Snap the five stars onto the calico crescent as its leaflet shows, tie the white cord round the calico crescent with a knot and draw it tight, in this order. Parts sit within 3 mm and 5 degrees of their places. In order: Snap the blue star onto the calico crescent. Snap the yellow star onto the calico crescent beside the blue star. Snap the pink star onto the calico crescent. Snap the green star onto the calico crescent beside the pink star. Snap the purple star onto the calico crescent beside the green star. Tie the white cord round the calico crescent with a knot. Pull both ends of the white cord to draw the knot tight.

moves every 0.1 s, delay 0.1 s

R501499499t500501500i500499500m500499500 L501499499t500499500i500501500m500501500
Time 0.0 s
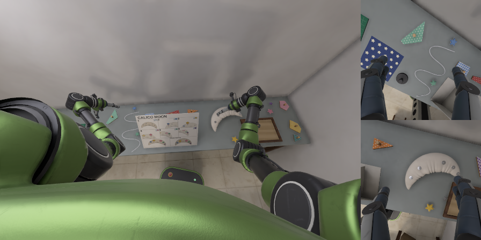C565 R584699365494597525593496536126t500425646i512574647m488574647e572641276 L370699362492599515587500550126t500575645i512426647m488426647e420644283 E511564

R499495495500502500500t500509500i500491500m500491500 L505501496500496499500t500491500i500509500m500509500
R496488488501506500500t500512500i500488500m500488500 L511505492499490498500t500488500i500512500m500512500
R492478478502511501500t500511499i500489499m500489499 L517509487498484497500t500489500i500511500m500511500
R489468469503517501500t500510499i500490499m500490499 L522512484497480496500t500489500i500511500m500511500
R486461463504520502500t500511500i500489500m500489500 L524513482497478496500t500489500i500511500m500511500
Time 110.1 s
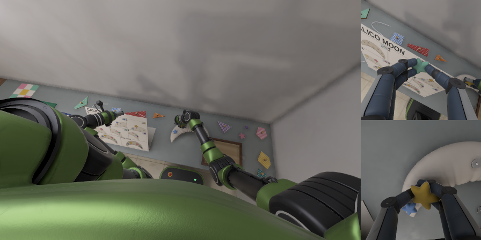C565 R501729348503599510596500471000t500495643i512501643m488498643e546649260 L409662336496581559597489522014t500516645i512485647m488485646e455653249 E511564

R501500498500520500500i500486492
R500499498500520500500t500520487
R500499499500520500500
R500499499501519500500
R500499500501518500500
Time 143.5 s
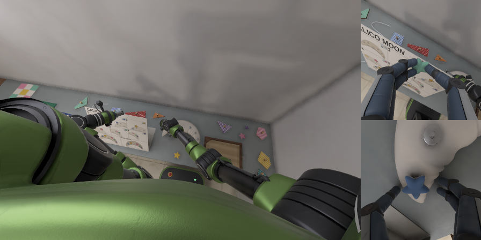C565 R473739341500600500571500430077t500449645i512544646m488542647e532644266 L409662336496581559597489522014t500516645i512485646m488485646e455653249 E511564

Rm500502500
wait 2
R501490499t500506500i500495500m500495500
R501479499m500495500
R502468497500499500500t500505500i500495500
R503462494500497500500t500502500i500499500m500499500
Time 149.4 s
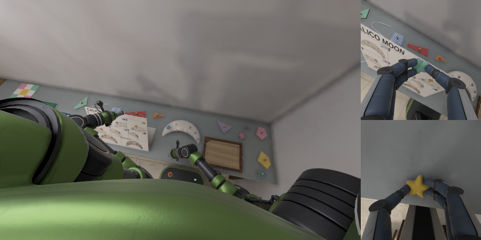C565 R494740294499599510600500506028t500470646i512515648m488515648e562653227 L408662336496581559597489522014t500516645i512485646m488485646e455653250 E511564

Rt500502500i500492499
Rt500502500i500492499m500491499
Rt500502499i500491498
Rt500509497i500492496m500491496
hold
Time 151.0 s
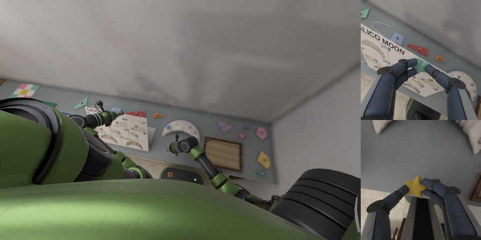C565 R493721302500599512600499507026t500468646i512511647m488510648e562653226 L408662336496581559597489522014t500516645i512485646m488485646e455653250 E511564

R495487570503498496500
R495492572503498496500
R496498570503498496500
R497502566503498496500
R497504554503499497500
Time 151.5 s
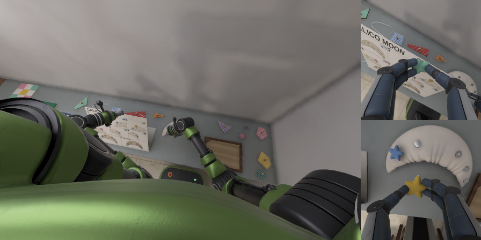C565 R492717329505599515599493510026t500468646i512511647m488510648e549652246 L409662336496581559597489522014t500516645i512485646m488485646e455653249 E511564

R498503540503499498500
R499501523
hold
hold
hold
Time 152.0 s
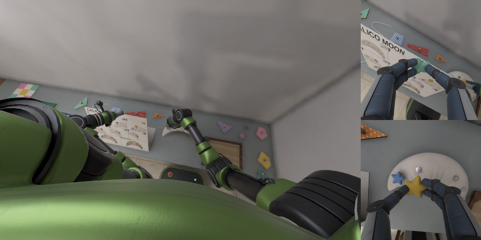C565 R491718343508598517599490511026t500468646i512511647m488510648e543649259 L409662336496581559597489522014t500516645i512485646m488485646e455653249 E511564

hold
hold
R503505507499501502500
R505509514499501505500
R507513521498502507500
R507515521498502508500
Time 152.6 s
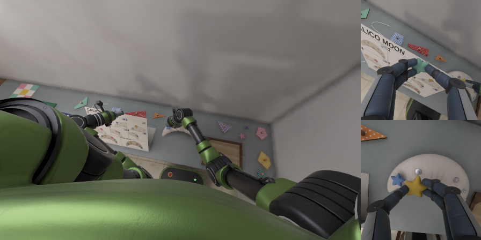C565 R491719345506598517599492510026t500468646i512511647m488510648e543648261 L409662336496581559597489522014t500516645i512485646m488485646e455653249 E511564

R506516516498501506500
R504516509499501504500
R502513503
R501512500
R501510499
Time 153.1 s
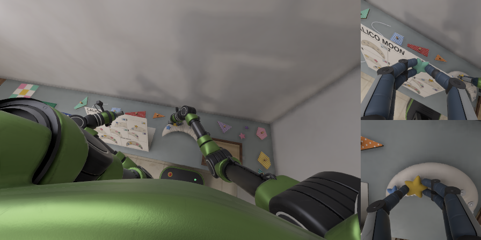C565 R493726351499599514600500509026t500468646i512511647m488510648e542646267 L408662336496581559597489522014t500516645i512485646m488485646e455653249 E511564

R501509499
hold
R501507498
Rt500511498i500493497m500492497
hold
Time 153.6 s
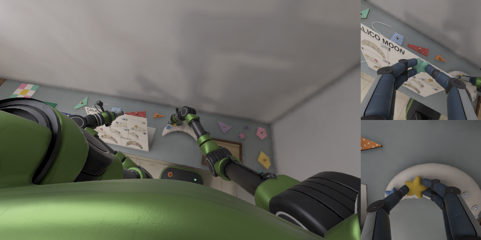C565 R493728352498599515600501508025t500468645i512511647m488510647e542645269 L408662336496581559597489522014t500516645i512485646m488485646e455653250 E511564

Rt500512498i500491497m500491497
Rt500513498m500490496
R502507496t500514497i500490496
R502509496
R502511496t500515497i500488496m500488495
R502513496t500516497i500488496
R503513496t500517496i500487495
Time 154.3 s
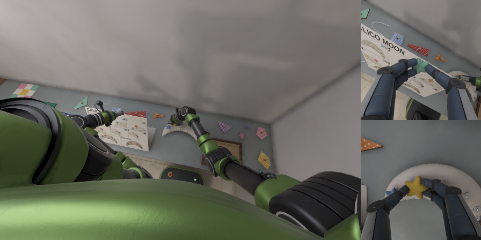C565 R492728352498599515600501508024t500469645i512511646m488509647e542645270 L408662336496581559597489522014t500516645i512485646m488485646e455653250 E511564

Rt500518496i500486495m500487495
hold
Rt500519495i500485494m500486494
hold
Rt500521494i500484493m500485493
hold
R502507495t500523494i500483493m500484493
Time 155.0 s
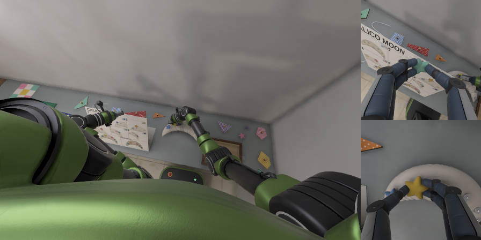C564 R492728353497599515600501508023t500469645i512510646m488508646e542645270 L408662337496581559597489522014t500516645i512485646m488485646e455653250 E511564

R503502495m500483493
R503497495t500524493i500482493m500483492
R502493496t500523494i500483493m500483492
R502493497t500522494
Rt500521494m500483492
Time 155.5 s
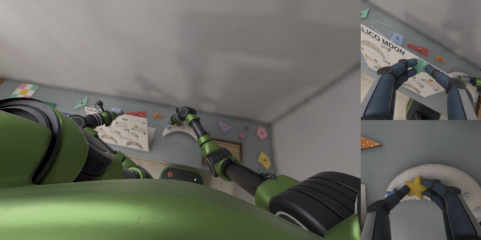C565 R493727351498599514600501508023t500470645i512511647m488509647e542646268 L409662336496581559597489522014t500516645i512485646m488485646e455653249 E511564

Rt500520494i500484493
Rm500484492
R500498499
Rt500519495
R500501500
R501506499i500485494
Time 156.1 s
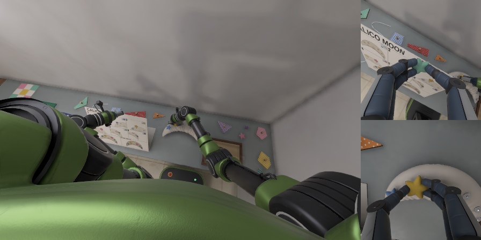C565 R493726351499599515600500508023t500470645i512511647m488509647e542646268 L408662336496581559597489522014t500516645i512485646m488485646e455653249 E511564

R501507499
R501505499
hold
hold
hold
Rt500510498i500492497m500492497
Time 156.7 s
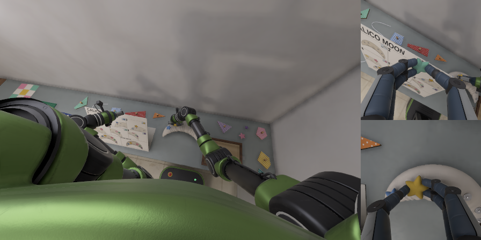C565 R493728351498599515600500508023t500470645i512511647m488509647e542645269 L408662336496581559597489522014t500516645i512485646m488485646e455653249 E511564

Rt500501500i500499500m500499500
Rt500499500i500501500m500501500
Rt500498500i500503500m500503500
Rt500497500i500504500m500504500
Rt500492500i500512500m500512500
Rt500490500i500521499m500523499
